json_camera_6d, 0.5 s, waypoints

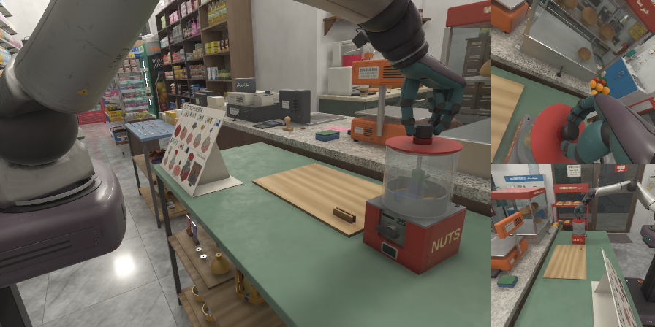R 333 -68 541, 6 95 30, 99 -10 12, 31, tips 15 23 124, 24 70 125, 7 70 126, -10 40 65, -21 39 59. Base. Camera 391, -7 -95 -31
{"arm": {"position": [0.333, -0.068, 0.541], "rotation": [-0.149, -0.287, 0.946, 0.987, -0.101, 0.125], "gripper": 0.031, "thumb": [0.015, 0.023, 0.124], "index": [0.024, 0.070, 0.125], "middle": [0.007, 0.070, 0.126], "ring": [-0.010, 0.040, 0.065], "little": [-0.021, 0.039, 0.059]}, "base": [0.000, 0.000, 0.000]}

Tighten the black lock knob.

{"arm": {"position": [0.334, -0.069, 0.540], "rotation": [0.444, -0.303, 0.843, 0.894, 0.081, -0.441], "gripper": 0.021, "thumb": [0.016, 0.034, 0.122], "index": [0.023, 0.065, 0.124], "middle": [0.006, 0.065, 0.124], "ring": [-0.010, 0.040, 0.064], "little": [-0.021, 0.039, 0.058]}, "base": [0.000, 0.000, 0.000]}
